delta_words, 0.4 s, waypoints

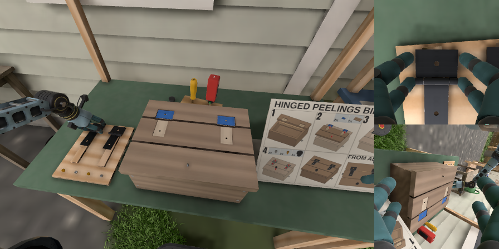R 317 261 101, -82 57 3, -57 -82 -12, 99, tips 19 -58 131, 19 58 131, -19 58 131, -19 -58 131. L -408 553 467, 8 94 33, 98 0 -22, 55, tips 19 35 131, 19 -36 131, -19 -36 131, -19 37 131. Base. Head 8 49. Camera 581, 0 76 65, 100 0 0

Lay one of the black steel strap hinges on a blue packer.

R right 1 tipaway 0 open 1t500500500i500499500m500499500r500499500 L down 1 tipnear 1 close 34t500487497i500522495m500524495r500476495 B500500500
